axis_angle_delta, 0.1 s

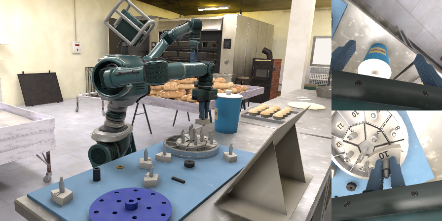R 457 -151 160, 0 0 -100, 70 72 0, 13. L 356 217 375, 0 0 -100, 0 100 0, 110. Base. Camera 540 -1359 436, -20 96 -21, 98 21 3

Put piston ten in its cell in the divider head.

right position: -5.5 1.0 -0.2; rotation: 0.14 0.24 -0.96 2.9; gripper: 0.0
left rotation: 0.69 -0.72 -0.01 0.1
